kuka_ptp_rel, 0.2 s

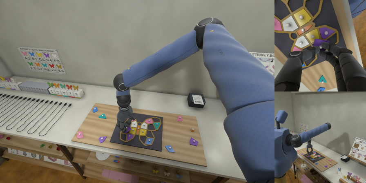R joints 102 28 -124 115 -60 -2 52, 654 -107 79, 1 0 -100, -52 85 0, 1, tips 0 -13 176, 15 13 178, -15 8 177. Torso joints 782. Head -17 38. Camera 140 -29 789, 75 -23 -62, -29 -96 0

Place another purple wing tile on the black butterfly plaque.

PTP_REL {A1 0.27, A2 4.54, A3 -0.48, A4 1.61, A5 -0.76, A6 -0.84, A7 -19.08}
GRIP(0.4)
SET_torso({t1 -1.7})
